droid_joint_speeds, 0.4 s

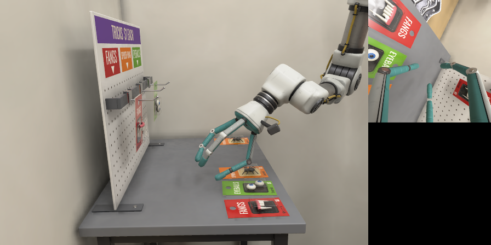R joints -5 18 -31 108 -19 -55 60, 561 -164 897, 75 -1 -66, 63 -29 72, 68, tips 0 -40 199, 35 20 200, -35 20 200. Torso joints 545. Base. Camera 808 487 1192, -28 -93 -25, -95 30 -5

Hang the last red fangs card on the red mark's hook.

[0.30, -0.21, -0.14, 0.04, 0.40, -0.95, -0.13, 0.61, 0.000, 0.000, 0.000, 0.000, 0.000, 0.000, 0.000, 0.000, 0.000, 0.001, 0.000, 0.000, 0.000]
